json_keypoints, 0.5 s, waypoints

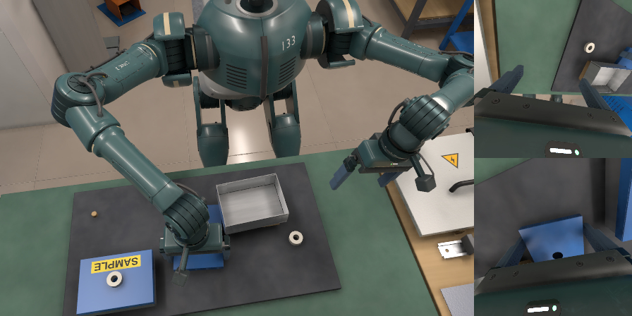R 527 -212 876, 0 0 -100, -10 -100 0, 110. L 462 146 988, 0 -25 -97, 4 -97 25, 110. Base. Camera 798 -166 1669, -54 8 -84, 16 99 0
{"right": {"points": [527.4, -212.0, 996.4, 533.7, -147.1, 876.5, 521.3, -276.5, 876.3]}, "left": {"points": [461.9, 176.5, 1103.8, 464.4, 83.2, 1004.3, 459.3, 208.8, 971.3]}, "base": [0.0, 0.0, 0.000]}

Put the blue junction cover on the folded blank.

{"right": {"points": [527.5, -217.1, 998.3, 533.0, -161.1, 878.4, 522.3, -272.6, 878.2]}, "left": {"points": [462.0, 176.5, 1103.7, 464.4, 83.2, 1004.2, 459.2, 208.8, 971.2]}, "base": [-0.1, 0.1, 0.000]}
